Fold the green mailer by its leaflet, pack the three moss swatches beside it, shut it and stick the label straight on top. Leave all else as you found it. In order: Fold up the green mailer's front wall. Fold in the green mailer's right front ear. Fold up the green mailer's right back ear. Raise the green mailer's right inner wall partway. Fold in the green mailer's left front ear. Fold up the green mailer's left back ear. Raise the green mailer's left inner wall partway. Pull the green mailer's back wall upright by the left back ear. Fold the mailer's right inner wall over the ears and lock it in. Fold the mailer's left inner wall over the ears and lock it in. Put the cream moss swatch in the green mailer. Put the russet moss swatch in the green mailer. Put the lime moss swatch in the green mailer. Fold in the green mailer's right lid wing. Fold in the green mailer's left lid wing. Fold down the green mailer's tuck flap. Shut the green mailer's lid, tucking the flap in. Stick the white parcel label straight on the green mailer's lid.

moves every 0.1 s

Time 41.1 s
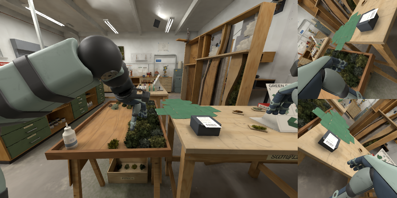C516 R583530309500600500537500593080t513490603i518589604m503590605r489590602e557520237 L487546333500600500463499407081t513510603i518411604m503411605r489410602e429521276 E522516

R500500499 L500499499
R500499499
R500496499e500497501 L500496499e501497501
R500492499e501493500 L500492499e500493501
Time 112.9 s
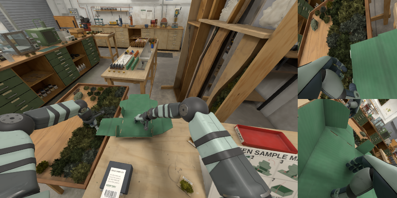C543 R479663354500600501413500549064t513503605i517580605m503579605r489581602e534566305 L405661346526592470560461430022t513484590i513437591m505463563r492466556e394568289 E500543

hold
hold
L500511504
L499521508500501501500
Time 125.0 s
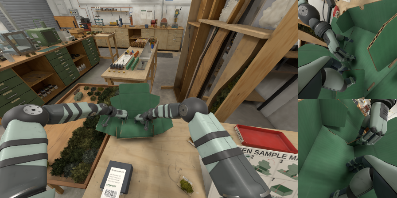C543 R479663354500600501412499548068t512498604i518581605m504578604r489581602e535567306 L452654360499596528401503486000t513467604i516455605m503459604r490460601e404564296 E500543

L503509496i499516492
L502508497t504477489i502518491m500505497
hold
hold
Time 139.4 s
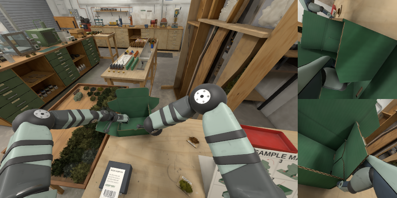C543 R502648339487599508535498594019t511523605i517558606m503552604r490570602e536550301 L452663359501594535401506487000t517461601i513453605m502460604r490460600e402571296 E500543

Rt502507498i501492498m500501501r500489500
R496497503t502507499i501493499r500491500
R496497504501499501500t502499501i501501501m500508502r500501501
R496497505t502484501i501516501m500522502r500515501
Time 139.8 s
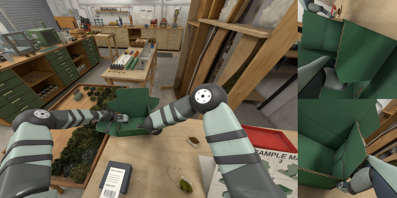C543 R502648339486599507535498594023t510520605i516558607m503555605r490560602e537549301 L453663359501594535401506487000t517461601i513453605m502459604r490460600e402571296 E500543

R496497505501498501500t502474499i501525499m500526501r500520501
R496497504500498500500t502474498i502526498r500517500
R499499504t501482497i502519496m500514498r500512499
R500500503500499500500t501493499i501507498
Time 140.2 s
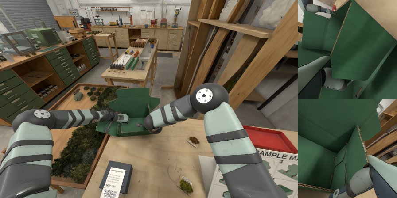C543 R501647341486599507533498594078t512493604i518587605m503581606r489582603e538549301 L453663359501594535401506487000t517461601i513452605m502459604r490460600e403571296 E500543

R501500503i500499500r500504499
R501500503500499500500t500501501
R500500503499499500500m500499501r500500499
R500500504499499500500t500513503i500497501m500495501r500496500
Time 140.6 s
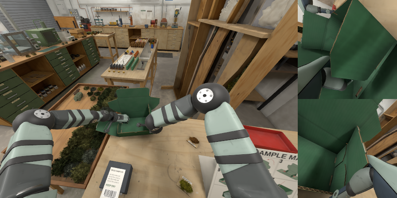C543 R501647342485599508532497595080t512490603i518583606m503585605r489585602e539549302 L453663359501594535401506487000t517461601i513452605m502459604r490460600e403571297 E500543

R500500504499499500500t501523504i500491502m500492501r500495500
R500500504499499501500t501524504i500490502m500493500
R499499504499499501500t501516502i500492501m500495499r500497500
R498499504499499500500t500503500i500497500m500499499r500497500
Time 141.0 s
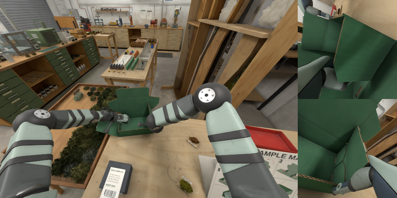C543 R502647342485599507530498595055t512509607i517578607m503577606r489580602e540549302 L453663359501594535401506487000t517461601i513452605m502459604r490460600e402571297 E500543

R498499504499498500500t500495500i501500500m500501500r500497500
R497499504t501492499i501503499m500502500
R497499504498499500500t501492499i502504499m500502500
R497499504498499500500t501494499i502505499m500502500
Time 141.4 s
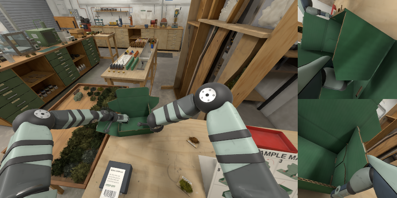C543 R501647343485599507528498596064t512501606i516578607m503578605r489578602e540549302 L453663359501594535401506487000t518461601i513452605m502460604r490460600e402571297 E500543

R497499505t501495499m500502500
R497499505499498501500
R497499504t501497500i502504499
R497499504m500501500
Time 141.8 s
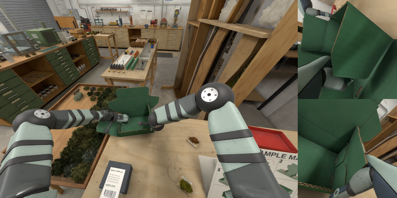C543 R501647344484599506527499596071t512496605i515579607m503580605r489578602e542549302 L453663359501594535401506487000t518461601i513452605m502460604r490460600e402571297 E500543

R496499504499499500500
Rt501499500i502504499
hold
hold
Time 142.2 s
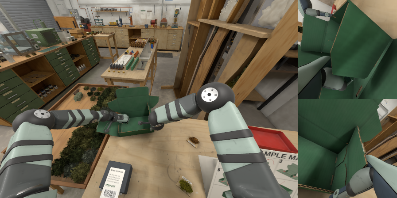C543 R501647345484599505526499596074t512493604i515580607m503581605r489578602e542549302 L453663359501594535401506487000t518461601i513452605m502460604r490460600e402571297 E500543

hold
R498498502
R499498503500499500500
R499498505502499500500
R499498507504498499500
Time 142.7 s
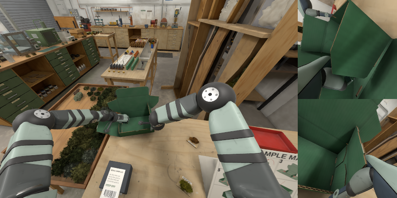C543 R502647345484598507526498597075t512493604i515580607m503581605r489578602e542549302 L453663359501594535401506487000t518461601i513452605m502460604r490460600e402571296 E500543

R498498507505498499500
R498498507507498499500
R497498504510497499500i502503499
R497496502513495499500
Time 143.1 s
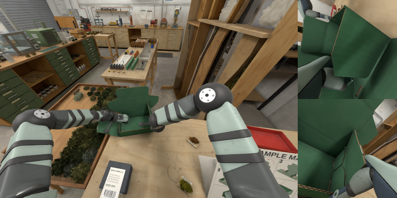C543 R502646347485597517522487597076t512492604i516581607m503581605r489578602e540549302 L453663359501594535401506487000t518461601i513452605m502460604r490460600e402571296 E500543

R496495500514494499500
R496494498514494499500
R496497498509496500500
R497499499
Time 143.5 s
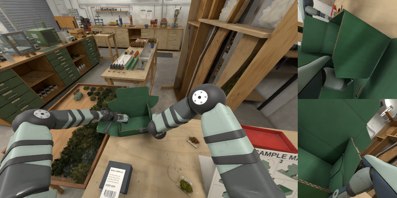C543 R501644347484593532516470594076t513492604i516581606m503581605r489578602e536550301 L453663359501594535401506487000t518461601i513452605m502460604r490460600e402571296 E500543

hold
hold
R498498500503496500500
R497497500506492500500
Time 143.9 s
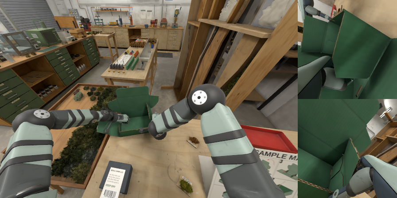C543 R501644347483593534514468594076t513492604i516581606m503581605r489578602e536550301 L453663359501594535401506487000t518461601i513452605m502460604r490460600e402571296 E500543

R497497500508490500500
R497498500507489500500
R496500500504486499500
R494501500501484498500
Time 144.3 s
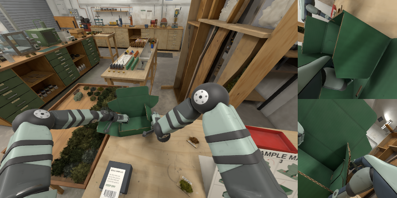C543 R500643347478589539499460592076t513492604i515581606m503581605r489578602e538548301 L453663359501594535401506487000t518461601i513452605m502460604r490460600e402571296 E500543

R492500501500483498500
R491500501499483498500
R491500501497484497500
R491502500495486496500
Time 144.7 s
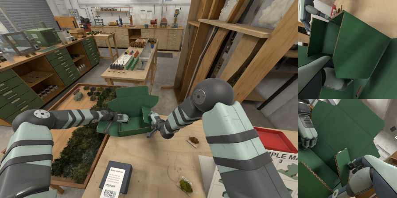C543 R498643348473591532478461589077t513492604i515582606m503581605r489578602e535543298 L453663359501594535401506487000t517461601i513452605m502460604r490460600e402571296 E500543

R492503500494487495500
R492504500493487495500
R492504501493487495500
R493504501493487494500
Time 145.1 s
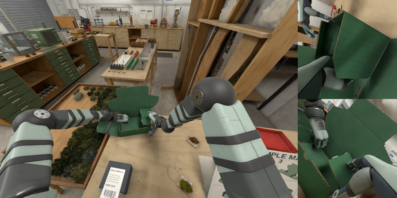C543 R496644347475594521460470587077t513492604i517582606m503581605r489578602e535542297 L453663359501594535401506487000t517461601i513452605m502460604r490460600e402571297 E500543

R493505501492490492500
R494506501491494491500e498499499
R495507500491495489500e501500500
R496507500491496489500e497501500
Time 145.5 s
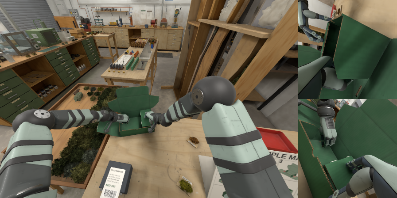C543 R494645347485598509448485584077t513492604i518581607m503582605r489578602e534541297 L453663359501594535401506487000t517461601i513452605m502460604r490460600e403571297 E500543

R496507501490496489500e495502500
R496508501490496489500e497505502
R497509500491499488500e496507503
R499509500491502487500e493507502
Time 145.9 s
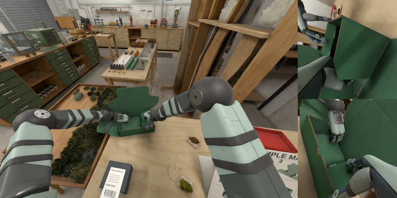C543 R493647347500600497443502582076t513492604i518581607m503581605r489578602e533542297 L453663359501594535401506487000t517461601i513452605m502460604r490460600e403571297 E500543

R500509501492503486500e491508502
R501509501492503486500e490511503
R502509501492503486500e489512503
R502509501492504487500e487514503
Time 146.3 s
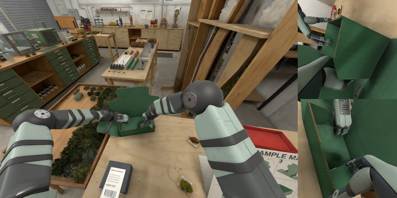C543 R493649348519597487448521583077t513492604i518581607m503581605r490579602e529545297 L453663359501594535401506487000t517461601i513452605m502459604r490460600e403571297 E500543

R503508501493506488500e489515504
R504507501494509490500e492516504
R506507501494510491500e492518505
R506506502494510492500e492517504
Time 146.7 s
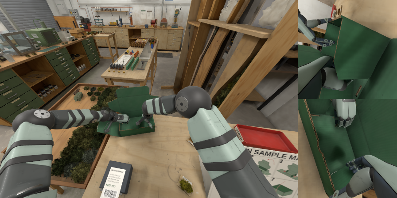C543 R495651348530593477460534585078t512491604i518582606m503581605r490579602e525550299 L453663359501594535401506487000t517461601i513452605m502459604r490460600e403571297 E500543

R505505501496507494500e494513503
Re498506501
hold
hold
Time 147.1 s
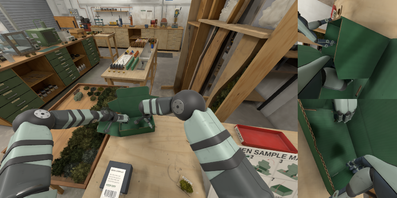C543 R495652348533590473466538586078t512491604i518582606m503581605r490579602e524553299 L453663359501594535401506487000t517461601i513452605m502459604r490460600e403571297 E500543

R503497494494498499500t500503501m500501500r499499500
R504494489489494499500i500503499m500502500r499502501
R506495492492489501500t500501500m500504500r499505501
R508499498498485504500t500502500i500504499m500502500r499504500
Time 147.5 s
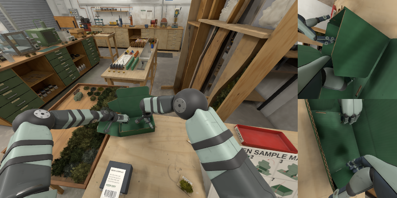C543 R496650345536588468458546578076t513493604i518582606m503583605r490582602e526552299 L453663359501594535401506487000t517461601i513452605m502459604r490460600e403571296 E500543

R509502501501483506500
R509503502502482506500t500507502i500501500m500496500r499499500
R509503503502482506500t500516503i500493502m500494500r499499500
R509503503502482507500t500527502i500487503m500491500r499495500
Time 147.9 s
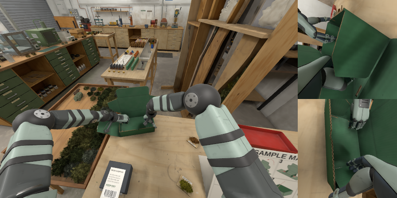C543 R499650345535591480435540565071t513498606i518583606m503581605r490583602e533549300 L453663359501594535401506487000t517461601i513452605m502459604r490460600e403571297 E500543

R508503503501482507500t502539497i499480502m500489499
R508503504502482506500t500539495i499482501m500490499
R505505506503484505500t499536492i500486499m500492499r500496500
R501506509505486505500t499529490i500491497m500493499r500492501
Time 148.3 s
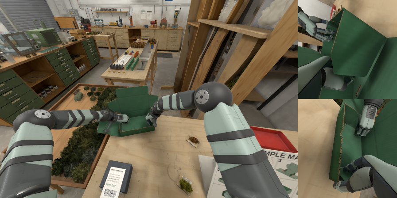C543 R502651347531595491418532547035t517518606i517561608m503571605r489580602e540548302 L452664359501594535401506487000t517461601i513452605m502460604r490460600e402571297 E500543

R498505509506488505500t499531487i500484493m500481498r500494501
R497505509506488504500t498522492i500489495m500486499r500497500
R496504509506487504500t500505500i500501501m500498500r500502500
R496504509506487504500t501494502i500512505m500511500r500506499
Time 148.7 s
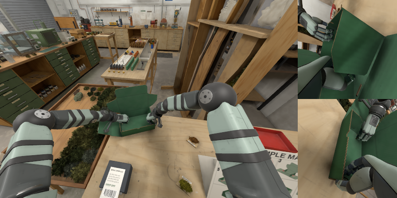C543 R502652349526596504409523533020t518522604i517549603m504560604r489576602e543549303 L452663360500594535401505486000t518461601i513453605m502460604r490460600e402571297 E500543

R497505510507487505500i500512504m500512500
R498505509506488504500t498502501i500504502m500506500r500502500
R500504507506488504500t499503500i500501500
R501503505506487504500t500502500m500501500r500501500
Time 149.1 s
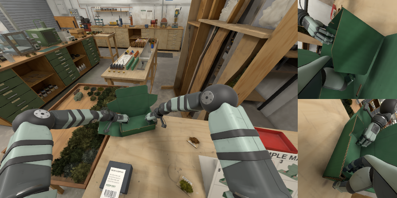C543 R502653352518597517403515517036t518517606i517560608m503570604r489580602e547551303 L453663359501594535401506487000t518461601i513453605m502460604r490460600e403571296 E500543

R501503505506487504500t500498499i499504499m500505500r500505500
R502503506506488504500t499501499i500499499m500501500r500499500
R502503506506488504500t499497500i500501499m500502500r500502500
R502503506505488503500i500501499
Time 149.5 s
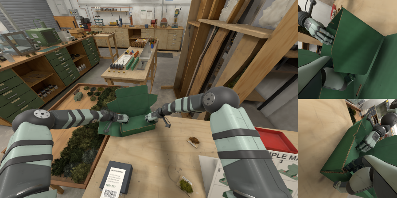C543 R502654354508596528400508500038t517517605i517562607m503573605r489581602e550554304 L453663359501594535401506487000t518461601i513453605m502460604r490460600e403571296 E500543

R501502504503493502500m500501500r500501500
Rm500499500r500498500
Rm500498500
R501501500500500500500i499498500m500497500r500497500
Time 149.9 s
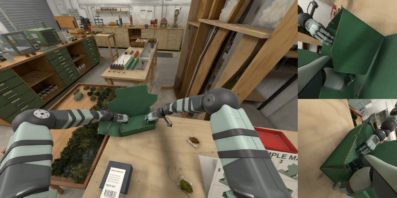C543 R502654355504595531400506494041t517515606i517565606m503573605r489581602e551556305 L453663359501594535401506486000t518461601i513453605m502460604r490460600e403571296 E500543

Rm500497500r500497500
R500502502501500499500t496503499i501496499m500499501r500498500
R496505507507498498500i501497499m500496501r500496500
R493508512514496496500m500493500r500493500
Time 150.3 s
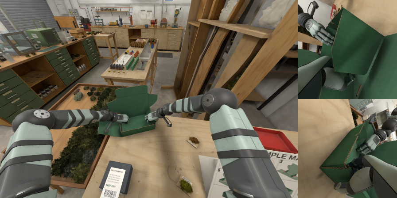C543 R501655356505594535401507493037t514517605i518563605m503570605r490578602e550556305 L453663359501594535401506486000t518461601i513453605m502460604r490460600e403571296 E500543

R491511514517496495500m500495500r500490500
R491511513517496495500m500495500r500489500e487509502
R495507509511498497500t500501499m500501500r500489500
Rt500510498i500496499m500499499r500490500
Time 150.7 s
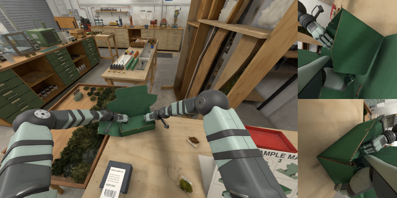C543 R499657362507583555402515490035t513515605i518563605m503564605r490565602e545558306 L452664360500594535401505486000t518461601i513453605m502460604r490460600e402571297 E500543

hold
R498508504500500500500m500499500
Ri500497500
Rt500504500
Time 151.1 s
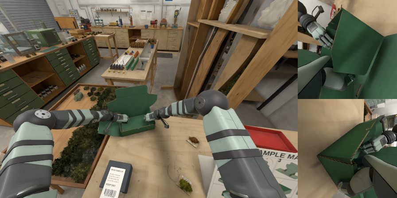C543 R499657363507583555402515490028t513521603i518561605m503564605r490559602e545558306 L452664360500594535401505486000t518461601i513453605m502460604r490460600e402571298 E500543

hold
hold
R498508503
R498508503500501502500
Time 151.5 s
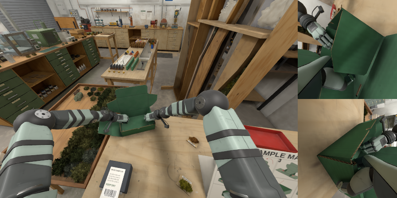C543 R499657363507583555402515490028t513521604i518561605m504564605r490559602e545558306 L452664360500594535401505486000t518461601i513453605m502460604r490460600e403571298 E500543

R499507503499501505500
R500507503499501507500
R501507503499500508500
R501507502499500507500
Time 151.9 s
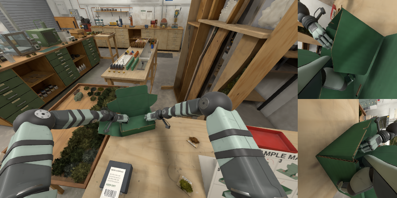C543 R499657363499584553401505490026t512523604i518560605m504564605r490559602e549560306 L453664359501594535401506487000t518461601i513453605m502460604r490460600e403571297 E500543

hold
hold
hold
R498505500500501498500t500501500i500499500
R498505500501501496500t500499500i500499500
